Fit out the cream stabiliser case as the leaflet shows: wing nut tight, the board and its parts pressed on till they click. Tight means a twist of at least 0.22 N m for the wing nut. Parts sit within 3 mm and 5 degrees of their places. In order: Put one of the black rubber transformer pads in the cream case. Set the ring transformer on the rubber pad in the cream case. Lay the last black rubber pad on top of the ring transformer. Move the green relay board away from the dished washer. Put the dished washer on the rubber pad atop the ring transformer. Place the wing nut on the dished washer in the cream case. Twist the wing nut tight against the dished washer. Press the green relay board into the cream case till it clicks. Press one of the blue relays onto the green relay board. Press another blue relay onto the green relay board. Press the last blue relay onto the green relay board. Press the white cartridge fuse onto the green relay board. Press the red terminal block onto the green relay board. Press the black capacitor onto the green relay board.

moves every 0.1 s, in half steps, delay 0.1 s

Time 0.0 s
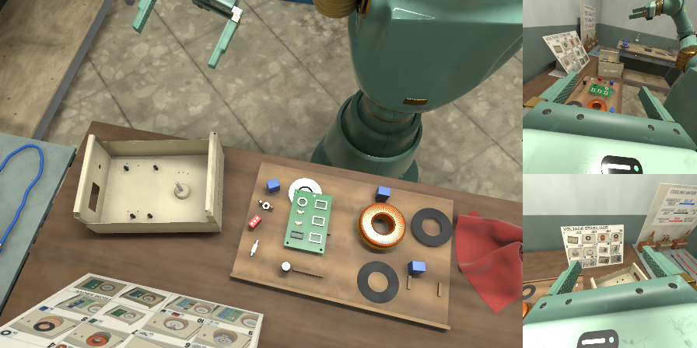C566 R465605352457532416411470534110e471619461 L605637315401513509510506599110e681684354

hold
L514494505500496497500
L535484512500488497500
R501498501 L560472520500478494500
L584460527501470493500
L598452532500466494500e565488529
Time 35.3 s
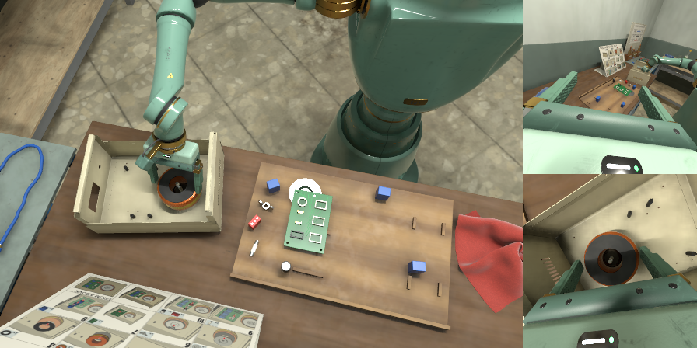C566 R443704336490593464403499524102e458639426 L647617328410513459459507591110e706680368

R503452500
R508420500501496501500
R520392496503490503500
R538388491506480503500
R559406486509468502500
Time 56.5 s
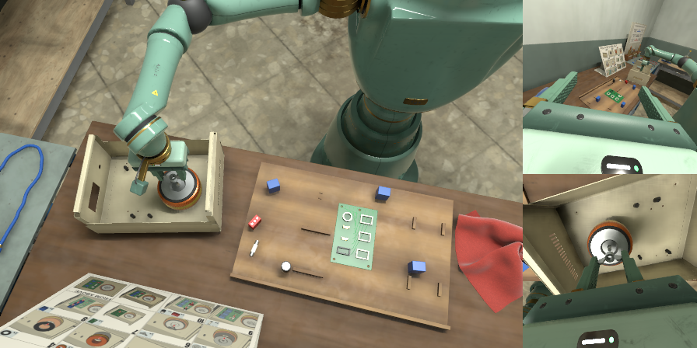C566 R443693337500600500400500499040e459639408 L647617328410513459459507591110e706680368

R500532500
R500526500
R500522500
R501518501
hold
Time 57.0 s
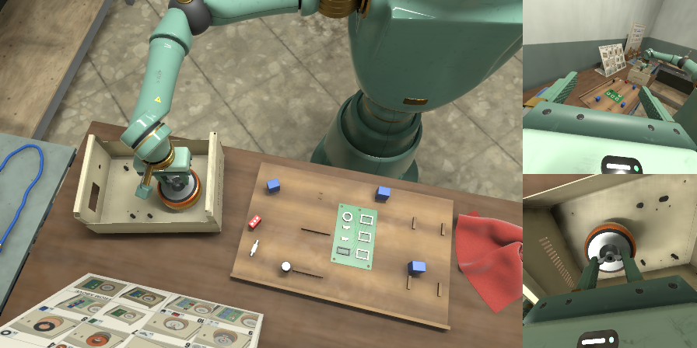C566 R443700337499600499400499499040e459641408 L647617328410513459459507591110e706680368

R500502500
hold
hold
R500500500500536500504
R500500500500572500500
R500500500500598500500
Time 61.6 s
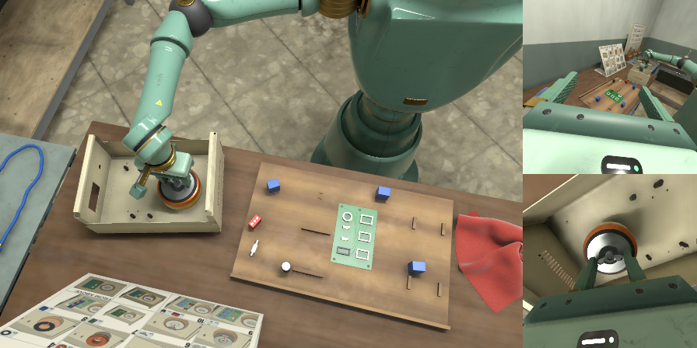C566 R443702337499600500401499517046e459641408 L647617328410513459459507591110e706680368

hold
R501498501500502500494
hold
R501498501500500500494
R501498501500506500500
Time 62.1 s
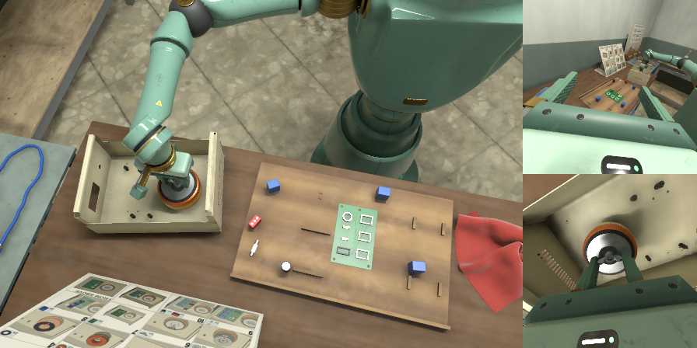C566 R443702337499600501401499517040e459641408 L647617328410513459459507591110e706680368

R501498501500538500500
R501498501500576500500e500496500
R501498501500604500500
R501498501500614500500
R501498501500618500500
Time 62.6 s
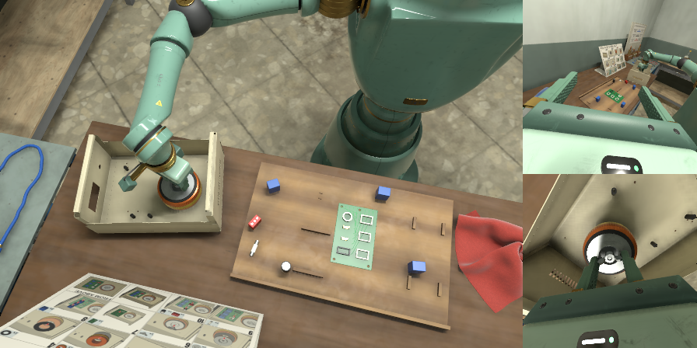C566 R443702337499600501420499559040e459641408 L647617328410513459459507591110e706680368

R501498501500620500500
R500498503500622500500
R500498503500622500500
R500498503500622500500
R500498503500622500500
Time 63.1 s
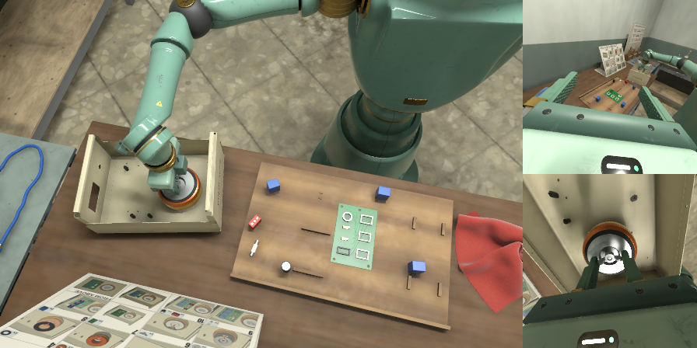C566 R443702337500600501514499599040e459642407 L647617328410513459459507591110e706680368

R500498503500622500500
R500498503500620500500e499494499
R500498503500620500500
R502498504500616500500
R502498504500594500500
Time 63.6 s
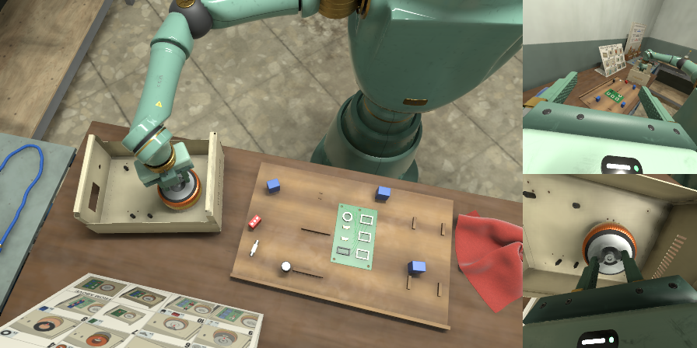C566 R443702337500600500594500533040e459642407 L647617328410513459459507591110e706680368

R502498504500568500500
R502498504500536500500
hold
hold
hold
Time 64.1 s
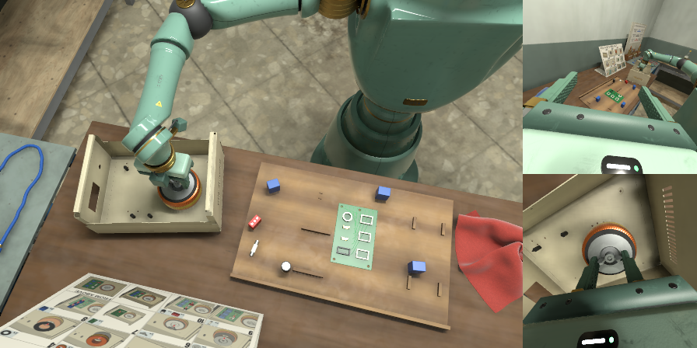C566 R443702337500600500598500482040e459642408 L647617328410513459459507591110e706680368

R502498504501500499514
R502498504501500499512
hold
hold
R499500501499478501500
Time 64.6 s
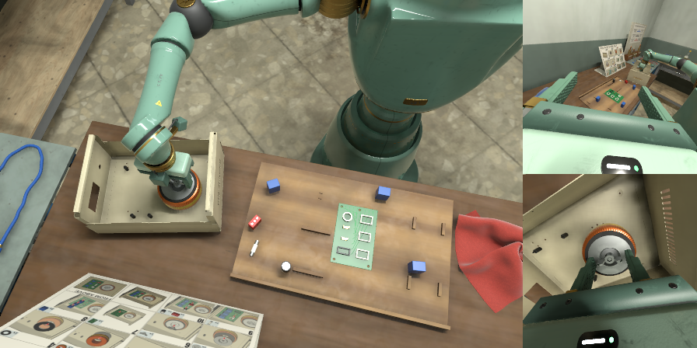C566 R443702338500600501598500481052e459642408 L647617328410513459459507591110e706680368

R500500500499442501500
R501498501500410500500
R501498501500390500500
R499500501500382500500
R499500501500380500500
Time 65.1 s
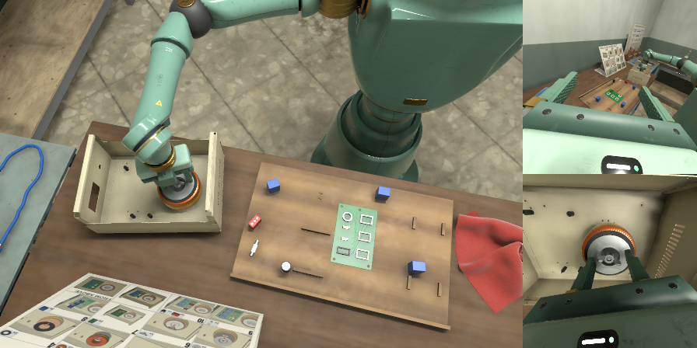C566 R443702337500600500593500538052e459642408 L647617328410513459459507591110e706680368

R500500500500380500500
R501498501500380500500
R501498501500380500500
R500498500499380501500
R500500500499380501500
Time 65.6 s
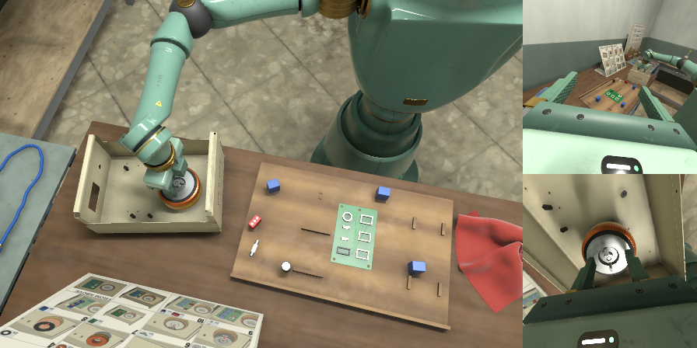C566 R443702338500600501510499599052e459642407 L647617328410513459459507591110e706680368

R500500500500378500500
R500500500500380500500
R500498500500380500500
R500498503500394500500
R500498503500420500500
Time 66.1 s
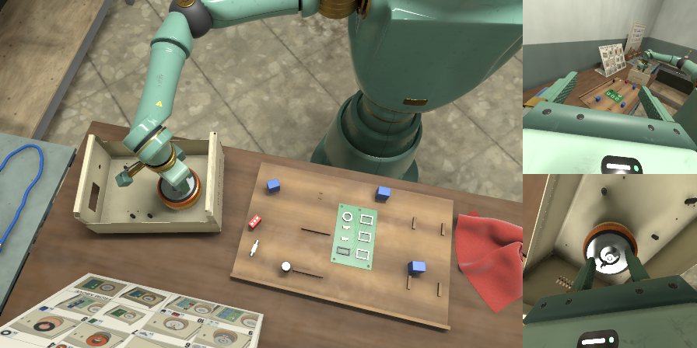C566 R443702337499600501417499556052e459642407 L647617328410513459459507591110e706680368

R500500500500450500494
R500500500500478500500
hold
R501498501500500500494
hold
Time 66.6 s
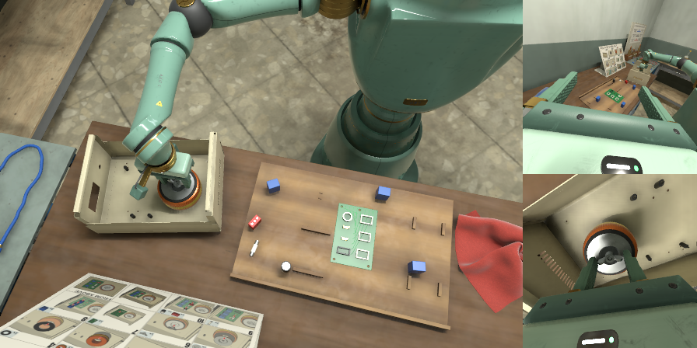C566 R443702337499600501402499518046e459642408 L647617328410513459459507591110e706680368

R501498501500500500494
hold
R501498501499500499494
R501498501499522499500e499490499
R501498501500558500500
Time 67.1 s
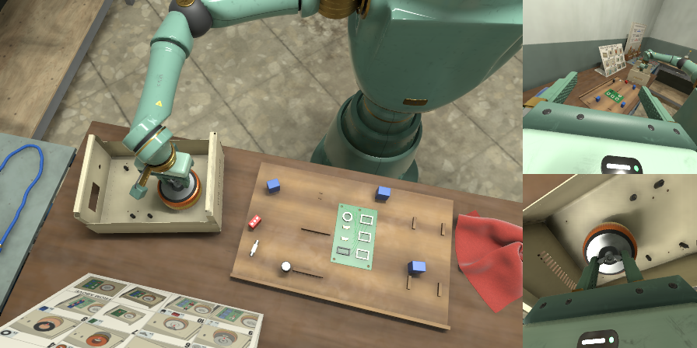C566 R443702337499600500402499519040e459642408 L647617328410513459459507591110e706680368

R501498501500590500500
R501498501500610500500
R500498500500618500500
R500498500500622500500
R499498501500622500500
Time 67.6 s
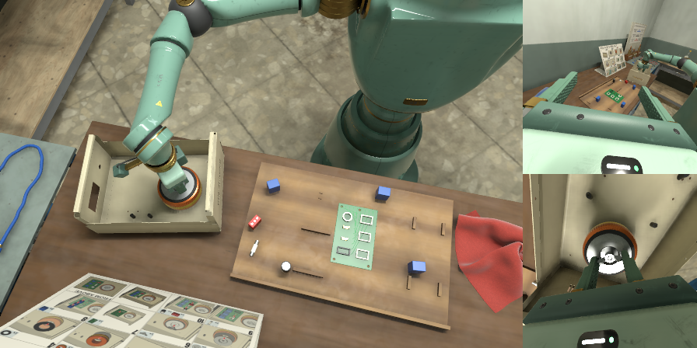C566 R443702337499600501452499588040e459641408 L647617328410513459459507591110e706680368

R499498501500620500500
R500498503500620500500
R500498503500620500500
R500498503500620500500
R500498503500622500500
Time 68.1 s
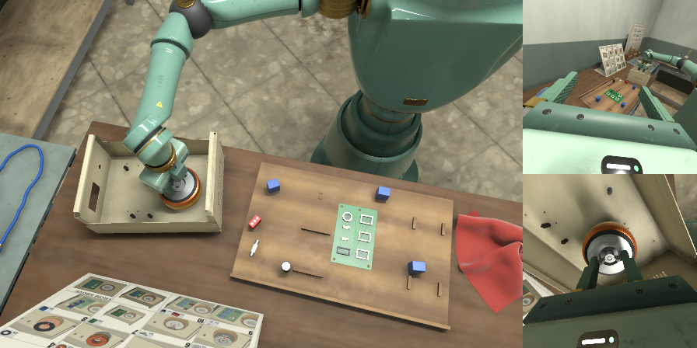C566 R443703337500600501555500583040e459642407 L647617328410513459459507591110e706680368

R500498503500620500500
R500498503500620500500
R500498506500606500500
R502498504500582500500
R502498504500550500500
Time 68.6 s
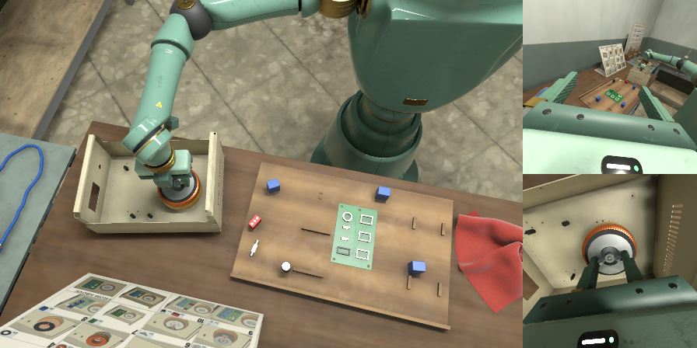C566 R443703337500600500600500497040e459643407 L647617328410513459459507591110e706680368

R502498504500522500500
R502498504500506500514
R502498504500500500512
hold
hold
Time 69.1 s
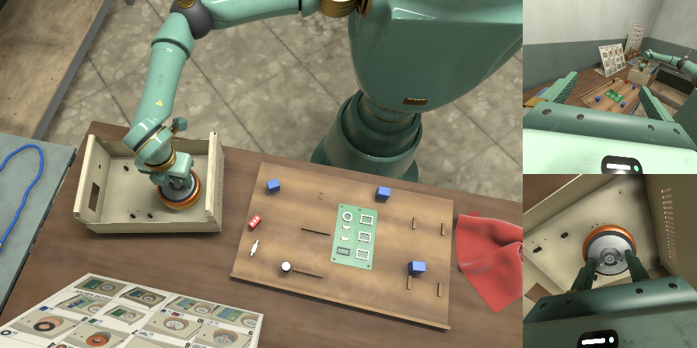C566 R443702338500600500598500481052e459643408 L647617328410513459459507591110e706680368

R500500500501478501500
R501500501500442500500
R501498501500408500500
R499498501500390500500
R500500500500382500500
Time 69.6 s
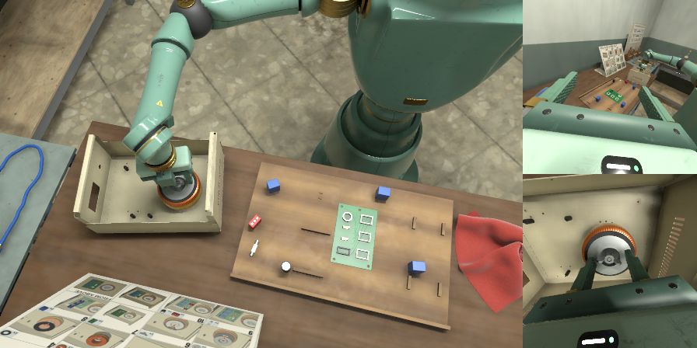C566 R443702337500600500596500528052e459643408 L647617328410513459459507591110e706680368

R500500500500380500500e500490500
R500498500500380500500
R499498501500378500500
R501500501500380500500
R501498501500380500500
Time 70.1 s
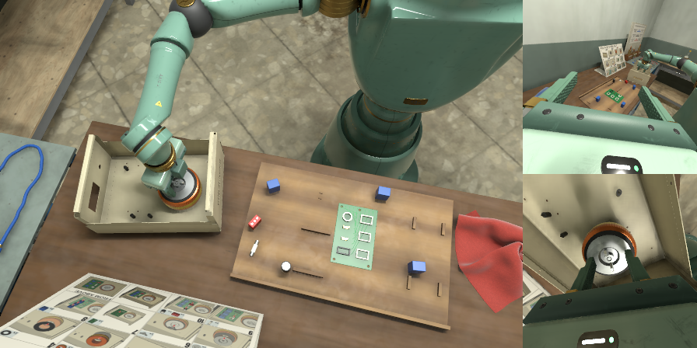C566 R443703337500600501520499598052e459642407 L647617328410513459459507591110e706680368

R500498500500378500500
R499500501500380500500
R500500500500380500500
R501498501500380500500
R501498501499394499500
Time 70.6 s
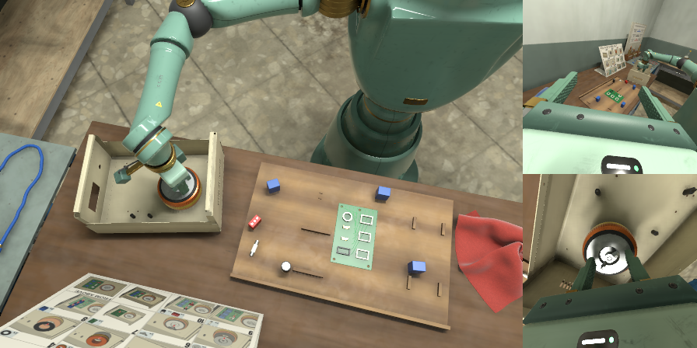C566 R443703337500600501423499563052e459641407 L647617328410513459459507591110e706680368

R499498501499418499500
R499500501500450500494
R500500500500478500500
R500498500500494500494
R500498500
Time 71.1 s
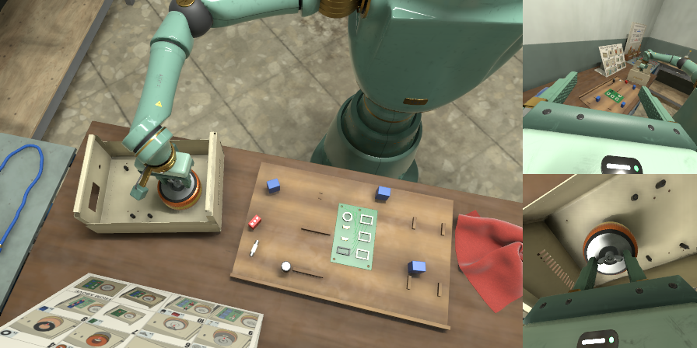C566 R443703338500600501401500516041e459641407 L647617328410513459459507591110e706680368

R501498501499502501494
hold
R501498501500522500494
R501498501500558500500
R501498501500590500500
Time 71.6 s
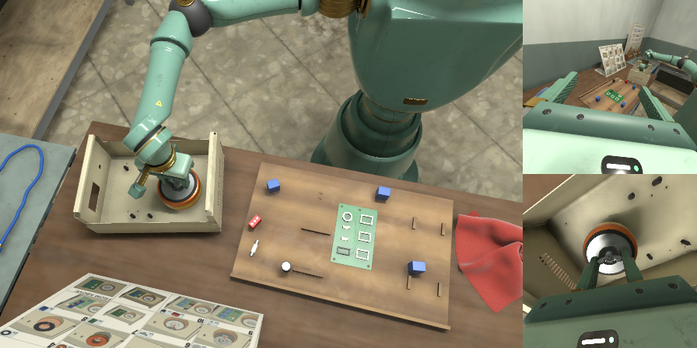C566 R443703337500600501404500527040e459641408 L647617328410513459459507591110e706680368

R500498500500608500500
R500498500500618500500
R500498500500620500500
R499498501500622500500
R500498503500622500500e499496499
